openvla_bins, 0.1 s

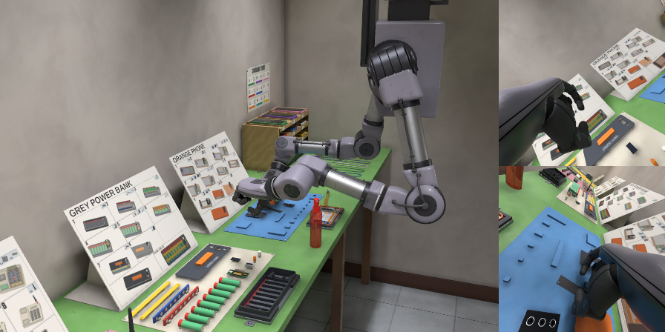R 89 154 1996, 2 95 30, -64 24 -73, 15, tips 16 26 109, 23 67 110, 5 43 74, -11 40 66, -27 38 59. L -15 120 1489, -37 74 56, 69 62 -36, 10, tips 16 -29 108, 22 -64 110, 5 -43 74, -11 -40 66, -27 -37 59. Base. Camera 758, -2 -95 -30

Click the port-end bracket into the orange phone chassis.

128 132 130 128 127 128 27 128 128 128 128 128 128 128 128 128 128 128 128 128 128 128 128 128 128 128 128 128 28 128 128 128 128 128 128 128 128 128 128 128 128 128 128 128 128 128 128
